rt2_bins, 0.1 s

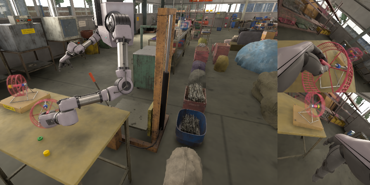R 378 -440 146, 0 0 -100, 100 0 0, 71, tips 15 -12 123, 26 104 124, 5 44 74, -11 40 67, -27 38 60. L 515 227 117, 5 -96 -28, -98 -9 15, 9, tips 15 -35 124, 21 -59 125, 5 -59 125, -12 -43 56, -28 -40 50. Base. Camera 343 1063 625, -39 -78 -49, -89 45 -1

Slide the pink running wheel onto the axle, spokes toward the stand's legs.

0 128 128 128 128 128 128 66 128 128 128 128 128 128 128 128 128 128 128 128 128 128 128 132 124 126 114 126 128 255 128 128 128 128 128 128 128 128 128 128 128 128 128 128 128 128 128 128
